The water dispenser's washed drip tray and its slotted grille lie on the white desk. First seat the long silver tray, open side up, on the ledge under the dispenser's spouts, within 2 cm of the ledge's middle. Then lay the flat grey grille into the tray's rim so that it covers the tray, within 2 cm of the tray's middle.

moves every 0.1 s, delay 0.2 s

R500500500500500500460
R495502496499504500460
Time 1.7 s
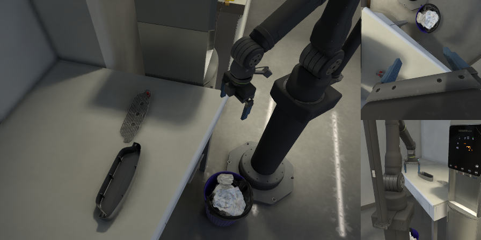C553 R547668390500600500549500413110

R486504489498510499460
R474507480496519498500
R464510473495527497460
R458513468494532496460
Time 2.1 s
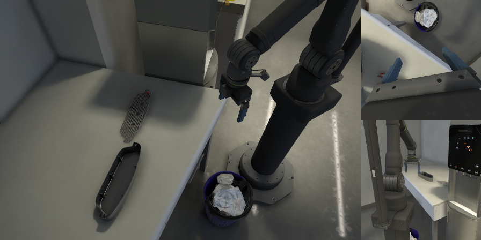C553 R544669388500600499544499410107

R455515465493534496469
R453515464492535496500
R451516464492536496500
R451515464492536495500
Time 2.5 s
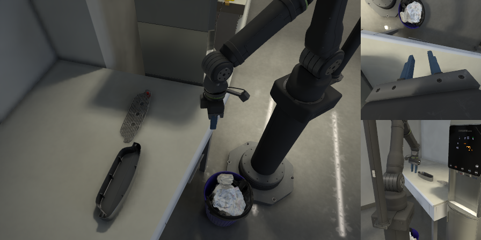C553 R525675374503599488496489401036

R451515463492536495500
R450515464491535495500
R450515464491535495500
R449514464491535495500
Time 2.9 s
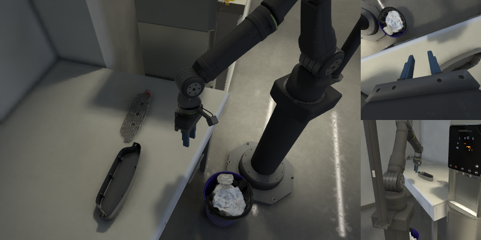C553 R505681359501597476447481418036

R450514464490535495500
R450515465490535495500
R450514465489534495500
R449514464488534494500
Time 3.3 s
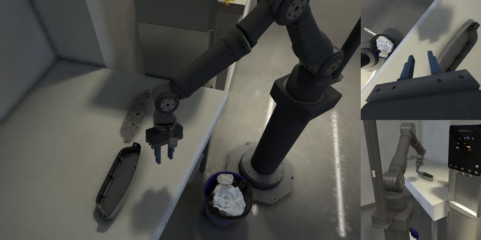C553 R483688345494593465412478457036

R449514466488534494500
R451514467488533495500
R453513468487531496500
R462510474488525497500
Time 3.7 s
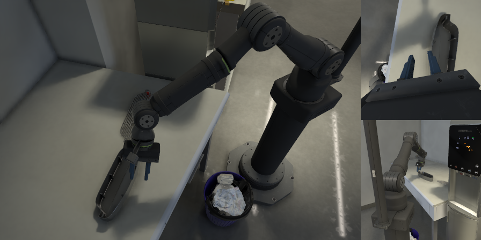C553 R462694332483588456402484506036

R470508481490520497500
R482503489494512498500
R492502495
R499500499499501501500
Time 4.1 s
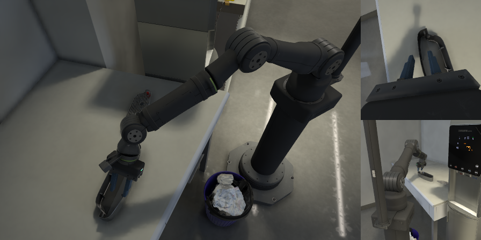C553 R449698323473583451408492538036

hold
R500499500
hold
hold
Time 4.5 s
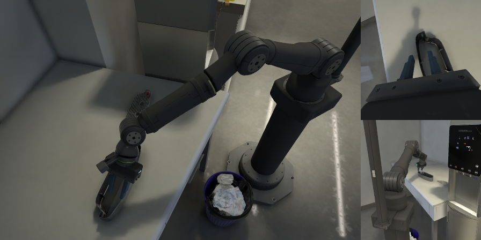C553 R447698322470582450410493542036

R501505497
R502511495
R503518493
R503520494500499500500
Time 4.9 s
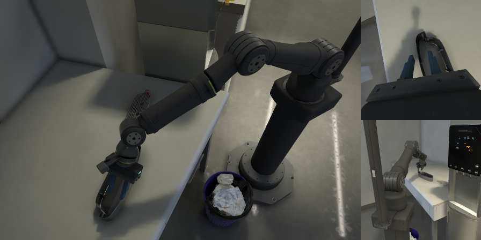C553 R447699321470582450410493542036

R503523495
R501520498
R500517499
R500512500
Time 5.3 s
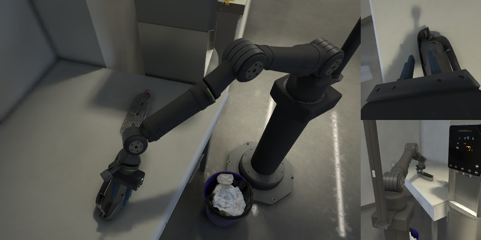C553 R448708319471582450409493541036

hold
R500503500
hold
R500500500500500500492
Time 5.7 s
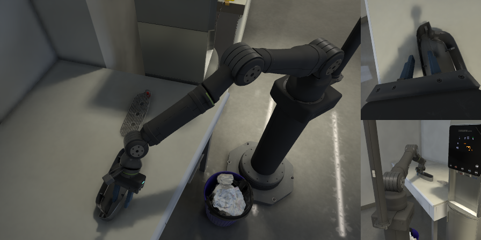C553 R448712319471582450409493541036

hold
hold
hold
R500500500500500500492
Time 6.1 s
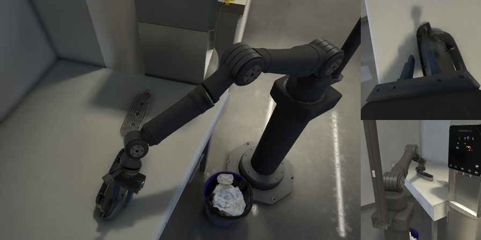C553 R448712319471582450409493541036

hold
R500500500500500500492
hold
R500501500500500500494
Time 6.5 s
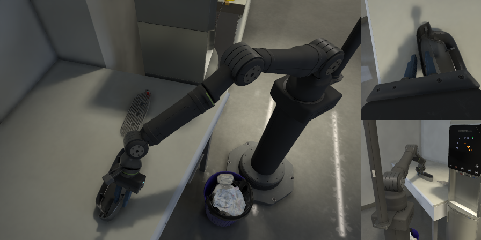C553 R448712319471582450409493541015

hold
R500500500500500500497
hold
R500499500500500500497
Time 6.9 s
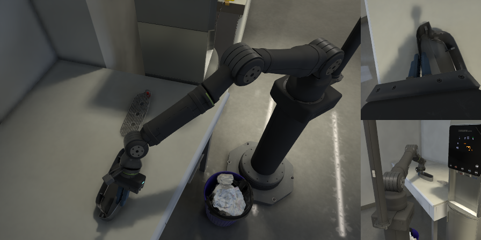C553 R448712319471582450409493541007

hold
R500497500
R500491500
R500484500
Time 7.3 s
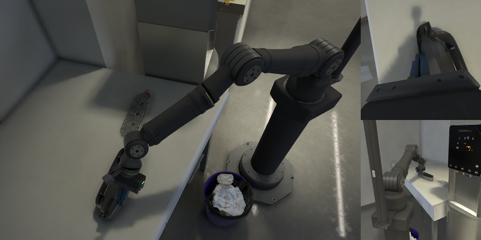C553 R448712319471582450409493541002

R500479500
R500478500501500500500
R500480500
R500487500
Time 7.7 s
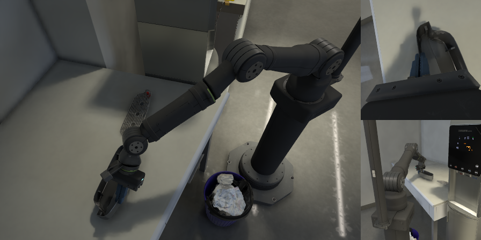C553 R448705319471582450409493541002

R500493500
hold
hold
R507500508
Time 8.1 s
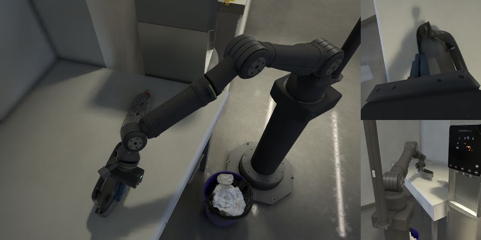C553 R448701319471582450409493541002

R515499518500499499500
R525497530500499497500
R533498539
R539497546501500497500
R542497548501500497500
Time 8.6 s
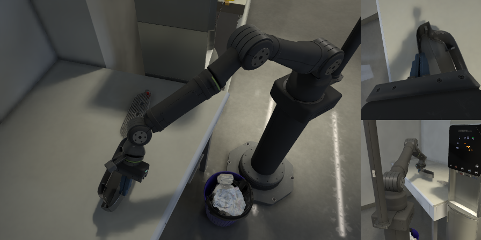C553 R454700325473582450409494541002

R543497549
R544498549501501499500
R544498549502502499500
R544498549502502499500
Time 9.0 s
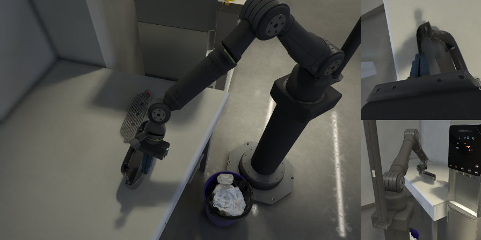C553 R469699342475583450409497541002

R543498548502502498500
R544498548501503498500
R546498548501504498500
R546499547500504497500
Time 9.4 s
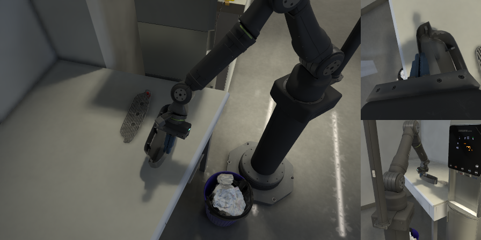C553 R489698364474584452410497544002

R546499548500504497500
R546499548500504497500
R545499549500505497500
R543501549500504497500
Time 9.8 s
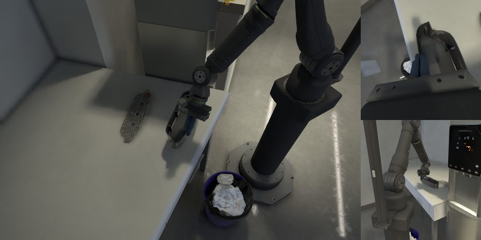C553 R506698380474584453412500548002

R541501550500503497500
R540502552500502498500
R537502553
R535503554500499500500
